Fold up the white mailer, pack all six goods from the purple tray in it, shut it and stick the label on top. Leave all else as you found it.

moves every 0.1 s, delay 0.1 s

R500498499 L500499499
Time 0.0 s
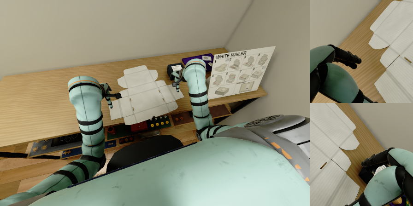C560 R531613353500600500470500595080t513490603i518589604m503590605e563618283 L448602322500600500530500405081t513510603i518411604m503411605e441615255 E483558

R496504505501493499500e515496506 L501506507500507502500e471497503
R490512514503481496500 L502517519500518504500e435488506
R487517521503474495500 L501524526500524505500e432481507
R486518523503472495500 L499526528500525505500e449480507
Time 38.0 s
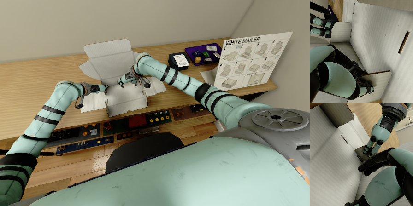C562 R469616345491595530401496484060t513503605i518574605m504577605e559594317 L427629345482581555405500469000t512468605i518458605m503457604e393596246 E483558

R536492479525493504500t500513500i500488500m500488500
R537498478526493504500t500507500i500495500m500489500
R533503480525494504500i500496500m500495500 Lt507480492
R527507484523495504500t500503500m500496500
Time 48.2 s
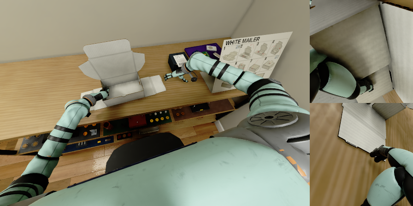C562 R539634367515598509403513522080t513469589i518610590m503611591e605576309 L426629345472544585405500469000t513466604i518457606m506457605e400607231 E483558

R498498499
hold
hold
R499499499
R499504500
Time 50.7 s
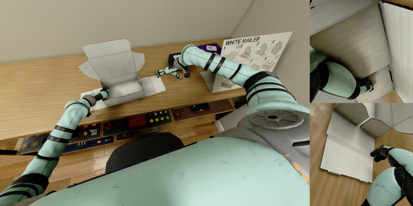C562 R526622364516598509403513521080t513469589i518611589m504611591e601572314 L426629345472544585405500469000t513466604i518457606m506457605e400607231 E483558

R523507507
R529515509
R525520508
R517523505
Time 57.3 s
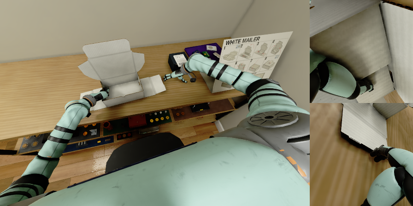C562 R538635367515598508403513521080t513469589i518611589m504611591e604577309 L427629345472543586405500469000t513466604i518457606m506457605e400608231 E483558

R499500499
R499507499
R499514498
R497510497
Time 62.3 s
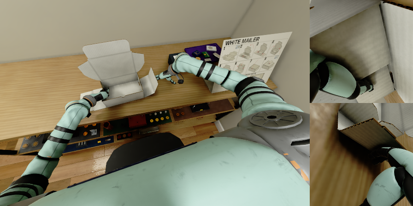C562 R519630362513599511402511517080t513472593i518606593m503604596e596579314 L426629345472543586405500469000t513466604i518457606m506457605e400608231 E483558

R488482501503492502500i500494504m500495503
R487482500503492502500t500502501i500493504m500495503
R485482500503492502500t500503502i500493504m500495503
R484483499503492502500t500504502i500495503m500496503
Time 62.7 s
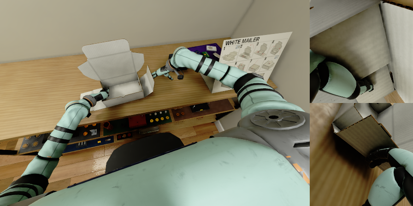C562 R513622362508598517400507505080t513475595i518599598m503597601e594577317 L427629345472543586405500469000t513466604i518457606m506457605e400608231 E483558

R481483498503493502500t500503503i500496503m500496503
R479484497503493502500t500503503i500496503m500496503
R478487496502493501500t500504503i500495503m500495502
R477490495502493501500t500505502i500494503m500495501
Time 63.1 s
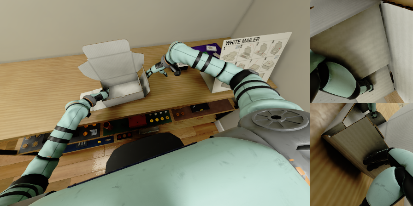C562 R505616362503598522400505494080t513479598i518592603m503591605e590576320 L427629345472543586405500469000t513466604i518457606m506457605e400608231 E483558

R476493495502493502500t500505502i500495502m500495500
R475495495501493502500t500505503i500497501m500495500
R475496495501493502500t500504502i500496500m500495500
R476497495501494502500t500506503m500495500
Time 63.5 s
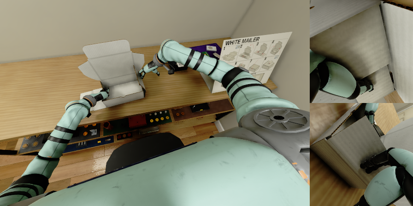C562 R494613360498597524401503483080t513485601i517584606m503585605e583576323 L427629345472543586405500469000t513466604i518457606m506457605e400608231 E483558

R481500495501494501500t500506502i500498499m500495500
R485501496502494501500i500497499m500495500
R488502497502495502500t500504501i501498499m500495500
R489503497502496502500t500507501i501497500m500495500
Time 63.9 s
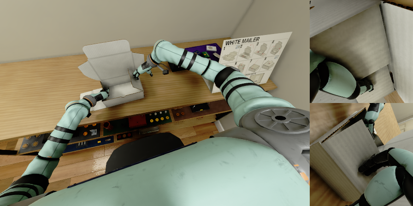C562 R487614358494597526403501474071t513491604i517573605m503578605e576577325 L427629345472543586405500469000t513466604i518457606m506457605e400608231 E483558

R489504497503497501500t500508501i501495500m500495500
R489505497503497501500i501495500m500495500
R491506497t500505500i500495500m500495500 L499503500
R492507497501500500500t500504499i500496500m500495500 L499502501503500501500
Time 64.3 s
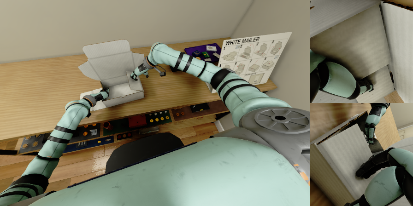C562 R482615358491595529405500469054t513499605i517562605m503572605e573579325 L427629345472543586405500469000t513466604i518457606m506457605e400608231 E483558

R493507497502500500500t499504500i500497501m500495500 L500501501
R493507497502500500500t499505500i500498501m500495500 L500500500
R494507498502500500500t500506500i501499501m500495500 L500498500
R495508498502500500500t500505500i501499501m500495500 L500498500
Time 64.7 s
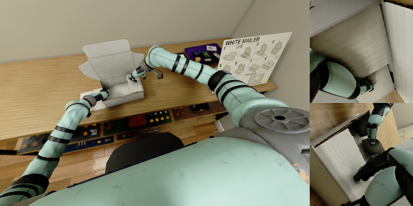C562 R479618356490595531405500469041t512505605i517552604m503566605e571581324 L427629345472543586405500469000t513466604i518457606m506457605e401608231 E483558

R496508498502500500500t500505500i500500502m500495500 L500498500
R497509497502500501500t500506500i500501502m500495500
R497510498t500506500i500502502m500495500
R498510498502500500500t500506500i501501502m500495500
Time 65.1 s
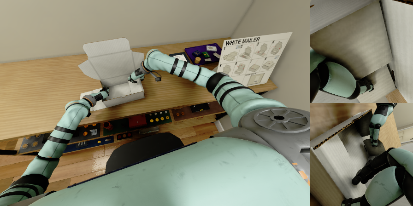C562 R477620355489594533405500469029t513511605i517546604m503560605e570583323 L427628345472542586405500469000t513466604i518457606m506457605e401608230 E483558

R499511498503500500500t500502500i501499501m500495500e498511494
R500512499503501501500i500503501m500495500
R501512499503501501500m500495500
R501511499504500501500m500495500
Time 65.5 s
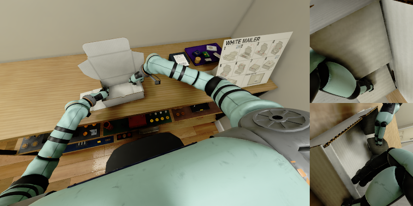C562 R476624355488592537405500469030t512508605i518548605m503554605e570587321 L427628345472542586405500469000t513466604i518457606m506457605e401608230 E483558

R501512499504500501500m500495500
R502512499503500501500m500495500
R502510499503500501500m500495500
R502508499503500501500m500495500
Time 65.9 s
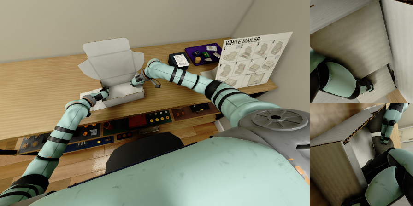C562 R477629355486590542405500469028t512508605i517551606m503548605e570590318 L427628345472542586405500469000t513466604i518457606m506457605e401608230 E483558

R502506499t501512499i500494498m500498499
R503504500501500500500t503527495i500485494m501495496
R503502500t504540488i499479489m501491494
R502501500501500500500t505538486i499480489m501490494
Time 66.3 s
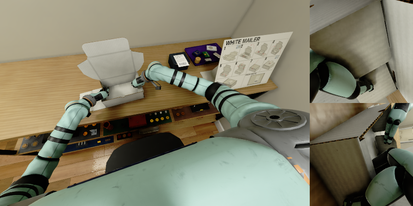C562 R477631355486589544405500469013t512518604i518543603m504543603e571592317 L427628345472542586405500469000t513466604i518457606m506457605e401608230 E483558

R501500499t504531486i498483491m500490496
R502500499i498482491
Rm499490496
R502500500m499490495
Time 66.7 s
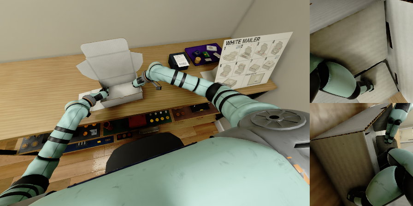C562 R478631355486588545405500469003t512524603i517539603m505540603e572592317 L426628345471542586405500468000t513466604i518457606m506457605e401608230 E483558

R503500501t504530486
hold
R503500501 Lt504465478i497526485
hold
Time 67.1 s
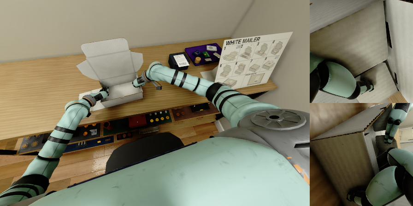C562 R478631356486588544405500469003t512524603i518539603m504540603e572592317 L427628345471542586405500469000t513466604i518457606m506457605e401608230 E483558

R503500500m500490493
hold
R503499501
R504499501
hold
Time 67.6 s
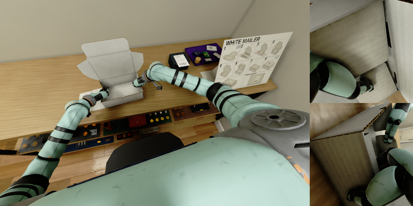C562 R479631356486588544405500469003t512524603i518539603m505540603e573592317 L427628345472542586405500469000t513466604i518457606m506457605e401608230 E483558

R503499500t504528488i498485491
Ri498484491m500489493
R502499501t504530486i498483490m500488492
hold
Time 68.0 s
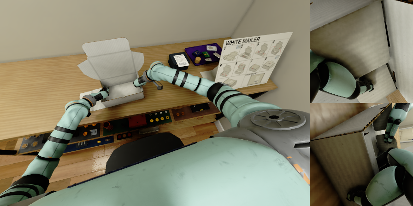C562 R479631356486588544405500469003t512524603i518539603m504540603e573592317 L427628345472542586405500469000t513466604i518457606m506457605e401608230 E483558

R502499500
hold
hold
R501503500502501501500t503527488i499486492
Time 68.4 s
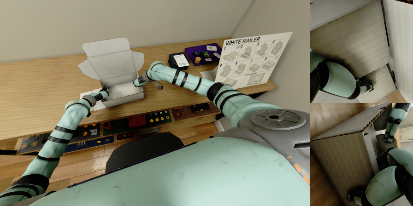C562 R480631356486588544405500469003t512524603i517539603m504540603e574591317 L427628345472542586405500469000t513466604i518457606m506457605e401608230 E483558

R501507499504501502500t503522491i499490494m501490493
R502510499504500501500t502519493i499492496m501491494
R502514500504500501500t503517495i500494498m501492495
R502517500504500501500t504516495i500492496m501497499
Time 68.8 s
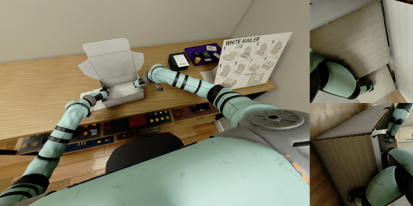C562 R479632356484585549405500469003t510523603i516540603m503539602e574593316 L427628345472542586405500469000t513466604i518457606m506457605e401608231 E483558

R502516500504500501500t505515496i501492496m501497500
R502515500504500501500t505513497
R502516499504500501500t504513497i501494497m500497499
R502516499t504513497
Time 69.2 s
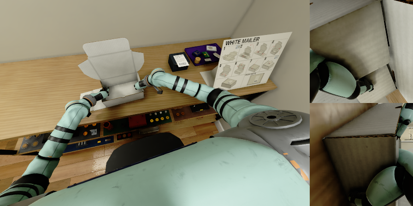C562 R479636357483582554405501470004t510522603i517539603m504540604e574596313 L427628346472542586405500469000t513466604i518457606m506457605e401608231 E483558

hold
Rt504513497i499495498
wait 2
Lt503471484i497519490m498508495
Lt502487496i499500499m498501498
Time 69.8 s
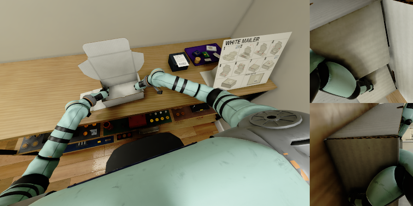C562 R479636357484583554405501469004t509522603i517539603m503540604e574596313 L427628346472542586405500469000t513466604i518457606m506457605e401608231 E483558

Lt499518503i501474502m499476502
Lt499550495i501448493m499449495
Lt500563487i501442486m499439486
Lt501545486i499461484
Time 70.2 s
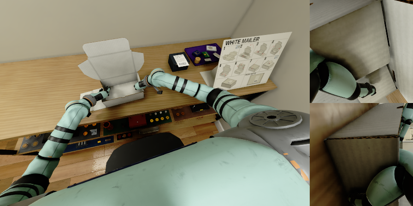C562 R479636357484583554405501469004t509522603i517539603m503540604e574596313 L427628346472542586405500469036t513482607i519433608m504434607e401608231 E483558

Lt498525486i498482490m500479489
Lt500510492i499491494m500493495
Li500495496
hold
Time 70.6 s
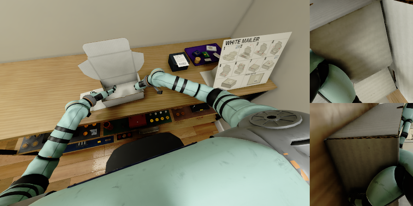C562 R479636357484583554405501469004t509522603i517539603m503540604e574596313 L427628345472541587405500469081t512529591i518393592m503391592e401608231 E483558

R503511501 L502492498497499498500t500501499i500499499
R503507501 L504479492491498495500
R502503501 L505470488488498493500
R502499500 L505468487486498492500
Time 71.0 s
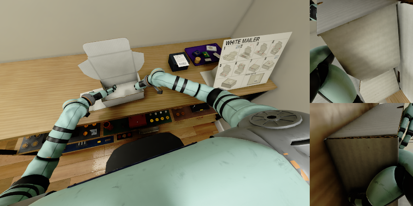C562 R479636357484583554405501469004t510522603i517540604m503540604e574596313 L428624343472548583405501468081t513531589i518390590m503390591e401608231 E483558

R502496500 L503469487486497492500
R501492500 L501470486486496492500e486487510
R503492501502499502500t502509498i500496498m500498499 L494477484485495492500e485486507
R506495505501497501500t502506499i500497499m500499499 L482488483486492493500
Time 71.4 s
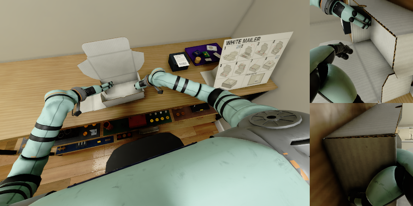C562 R480634356483582555405501469005t511523603i517540604m503540604e575596312 L429612336476567570407505462081t513531589i518390590m503390591e396603233 E483558

R508497508501496501500 L474495483486489494500
R508498510501496501500 L471498482486487494500
R508499510500496500500t502511498i499493498m501494499 L470500482486487494500
R509499510500497500500 L470501483486488494500
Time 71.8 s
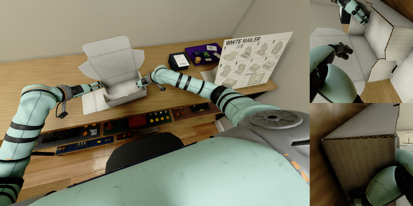C562 R483633360479581555406500465006t511522604i517540604m503541604e578593314 L418609328474583550415505447081t513531589i518390590m503390591e388596231 E483558

R509499510500497500500 L470500483486488494500e487483493
R509499510500496500500 L470500482486488495500e488484493
R507498507 L470501482486487495500
R504498503500499500500i500495498 L470502483486487494500
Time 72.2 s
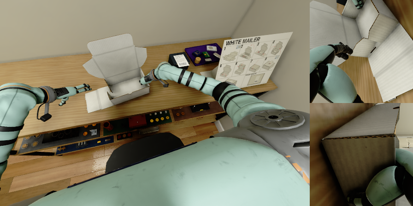C562 R486633365476581554409500459005t511521604i517539604m504539605e579589316 L405611320475593526427499432081t513531589i518390590m503390591e382589226 E483558

L469500483486488494500
L469500482486488495500
L477500486489490496500
L490499494
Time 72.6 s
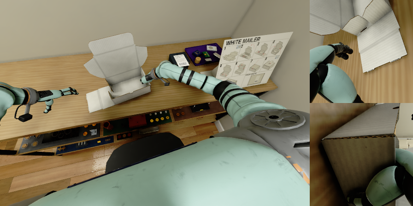C562 R487633366476581553409500458005t511521604i517539604m504539605e580589317 L391612312481598501441489420081t513531589i518390590m503390591e376579223 E483558

R501499499
L501499499
L501499499
hold
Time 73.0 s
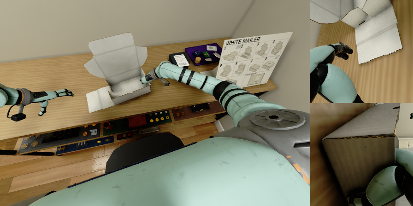C562 R487633366476581553409500459005t511521604i517539604m504539605e580589317 L388612310483598496444487418081t513531589i518390590m503390591e375577223 E483558

hold
R502499499 L502498499
Rt501512497
L501498500
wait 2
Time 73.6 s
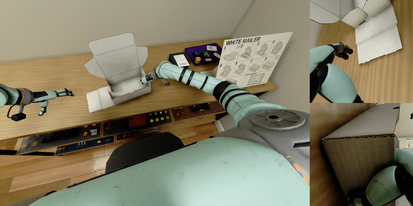C562 R487633366476581553409500459005t511521604i517539604m504539605e580589316 L388612310483598496444487418081t513531589i518390590m503390591e375577223 E483558

R501498499t500509498i500497499m500497498 L501506499
R501497499t500503499i500499499m500499499 L501513500
R501496499t500499500i500501500m500501500 L501515500e507513502
R501494499499500500500t500499500m500501500 L501515500
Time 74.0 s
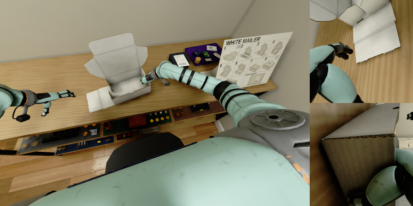C562 R487633366476581553409500459006t510520604i517539604m504540605e580589317 L388616310483598496444487418081t513531589i518390590m503390591e376579223 E483558

R501484500494500497500t500499500i500503501m500502500 L502515500
R501474502488500494500t500499500i500505501m500503500 L502515500
R501470503485500493500t501496500i500510501m500508500 L501515500
R500470502484500493500t502491500i500524500m500518501 L501515501
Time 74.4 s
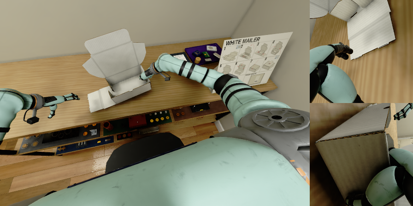C562 R488626366481588543409501459010t510518604i517540605m504542605e579583321 L388624311483598496444487418081t513531589i518390590m503390591e379584223 E483558

R496473500483501493500t502489500i500520499m500520500 L501515500
R491478497484502493500t501493500i501517500 L501515500
R481487491485503493500t501498500 L501515500
R473497487485504493500t500503500i501503501 L501513500
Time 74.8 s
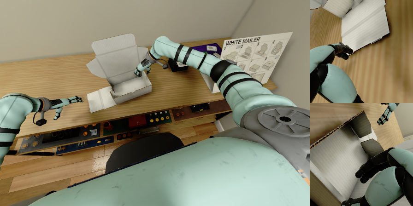C562 R485616365492598520408500461041t512508604i517562605m504562605e571572328 L388631311483598496444487418081t513531589i518390590m503390591e381588223 E483558

R473506487487505494500t500504500m499501500 L501508500500501500500
R477513488490504495500t500505500
R486524492494502497500t500504500
R494534495498501499500
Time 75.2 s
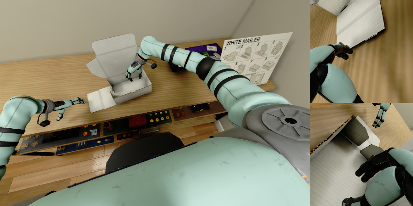C562 R474620359502600502406502466038t513513604i518564606m503563605e557571330 L389635311483598496443487419081t513531589i518390590m503390591e383590223 E483558

R498533497
R499527498
R500521499
R501515499
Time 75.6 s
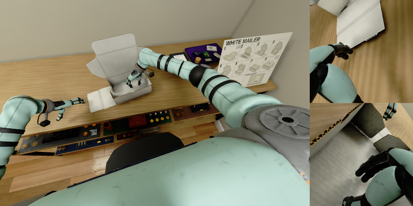C562 R472635358502600500406502466036t513514604i518564606m503563605e551578327 L389634311483598496443487419081t513531589i518390590m503390591e383590223 E483558

R501508499
Ri500502500
hold
Rm501501501
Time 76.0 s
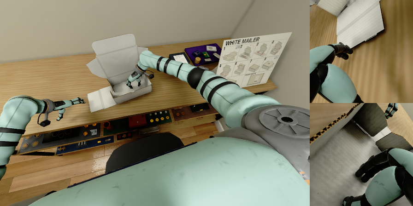C562 R472636359501600500406501467035t513514604i518562605m503563605e550579327 L389634312483598496443487419081t513531589i518390590m503390591e383590224 E483558

Ri500503501
Rt500501500
Ri500504501 L500498501
Rm500502501
hold
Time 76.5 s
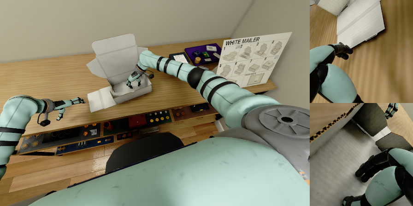C562 R472636359501600500406501467035t513514604i518562605m504563605e550579327 L388634312483598496443487419081t513531589i518390590m503390591e383590225 E483558

Ri500505501
hold
Ri499505501
L502501500
Ri499506501 L504506500500499500500
L505510499
L505511499500499501500
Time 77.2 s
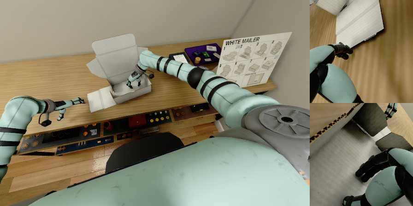C562 R472636359500600500406501466035t513515604i518563605m503564605e549579327 L389636312483598496444487418081t513531589i518390590m503390591e383591224 E483558

L505508500e506509499
Ri500506501 L505503501500499500500
Ri500507501m501502501 L506503502
L506502503m502500501
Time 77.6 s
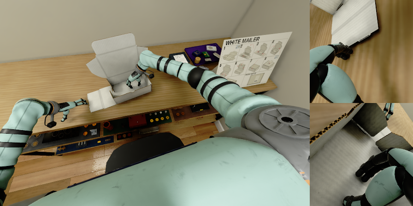C562 R472636359500600500406500467035t512515604i517563605m503564605e549579327 L391639312483598497445488417081t513531589i518390590m502390590e385594224 E483558

L505499502
Rm500501502 L504496501m503500501
L503491501i501499499
L503486501i502498498m501500500
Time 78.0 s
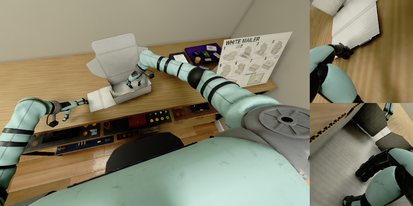C562 R472636359500600500406500467035t513515604i518563605m504564605e550579327 L393638313483598496445487417081t513531589i516392591m503389591e385594224 E483558

Ri500508502 L504483502m499500500
L506482503
Ri500509501m500502501 L509481504i503496497
L511481505i503494496
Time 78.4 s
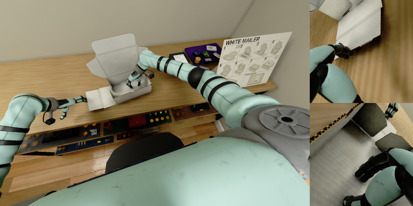C562 R472636359500600500406500466035t513515604i518562606m504563606e550579327 L394632313483598496445487417081t513531589i516393592m504389591e383591226 E483558

Ri500510500 L514482506i504493495
L516483507i505491495
Rm500503501 L518486509i506491494
Ri500510500 L520488510i505492494
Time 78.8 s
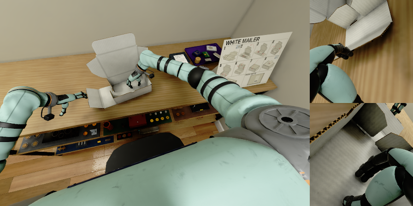C562 R472636359500600500406500466035t513515604i518562606m504564606e550579327 L399624316483598496446487417081t513531589i516393591m503389591e381588229 E483558

L509494504
Ri500510500m500502501 L487504494e500502491
L474512488e501504483
Rt500499500 L473518487i501500500
